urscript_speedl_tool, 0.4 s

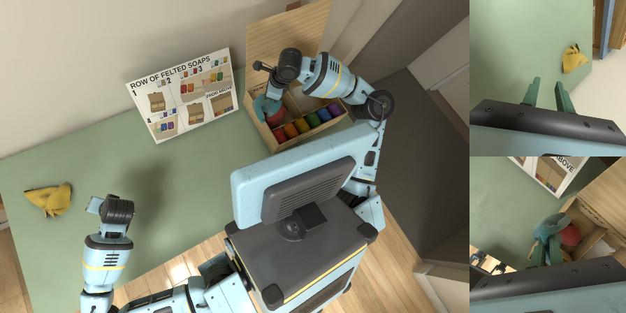R 199 789 487, -12 99 4, 22 -2 97, 9. L -376 892 83, -57 81 13, -78 -58 23, 30. Base. Camera 1868, 10 95 30, 99 -10 0

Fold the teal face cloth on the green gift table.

speedl(in_tool([0.134, -0.098, 0.057, 0.11, 0.14, -0.61]), a=5) # right
rq_move(240) # right
speedl(in_tool([0.000, 0.000, 0.000, 0.00, 0.00, 0.00]), a=5) # left
rq_move(185) # left
set_base([0.000, 0.000, 0.000])
